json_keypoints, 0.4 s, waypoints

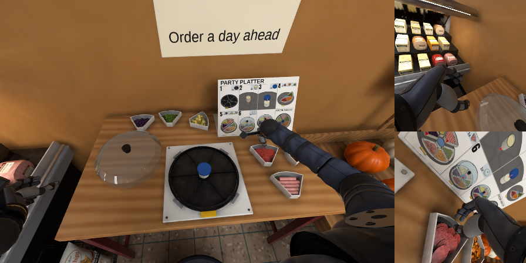R 527 -499 890, -20 -29 -94, 93 -36 -9, 12, tips 15 33 125, 24 60 126, 6 60 126, -10 41 66, -21 39 60. L 498 372 1046, 70 -33 -64, -42 -91 0, 52, tips 15 -13 124, 24 -80 125, 6 -80 125, -10 -40 66, -22 -39 60. Base. Head -17 47. Camera 126 -23 1546, 65 -20 -73, -29 -96 0
{"right": {"points": [551.3, -464.5, 1002.3, 512.2, -493.4, 891.4, 542.2, -504.9, 888.5], "thumb": [15.2, 33.1, 124.5], "index": [23.9, 60.4, 125.6], "middle": [5.9, 60.4, 125.6], "ring": [-9.9, 40.5, 66.4], "little": [-21.2, 38.6, 59.7]}, "left": {"points": [414.5, 411.4, 1122.9, 482.9, 339.6, 1046.3, 513.3, 404.6, 1046.1], "thumb": [15.0, -13.5, 124.5], "index": [23.8, -80.1, 125.4], "middle": [6.4, -80.4, 125.4], "ring": [-9.7, -40.1, 65.7], "little": [-21.7, -38.9, 60.0]}, "base": [0.0, 0.0, 0.000], "head": [-0.299, 0.825]}

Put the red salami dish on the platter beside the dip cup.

{"right": {"points": [553.9, -464.5, 996.5, 518.2, -494.7, 885.2, 541.9, -503.7, 883.0], "thumb": [15.2, 38.2, 124.7], "index": [23.9, 54.4, 125.6], "middle": [5.9, 55.4, 125.6], "ring": [-10.0, 40.6, 66.6], "little": [-20.9, 38.6, 59.6]}, "left": {"points": [415.0, 410.7, 1122.5, 483.3, 338.7, 1046.0, 513.7, 404.1, 1045.7], "thumb": [15.1, -12.9, 124.4], "index": [23.8, -80.7, 125.4], "middle": [7.0, -80.6, 125.4], "ring": [-9.9, -39.9, 66.3], "little": [-21.6, -38.9, 60.1]}}
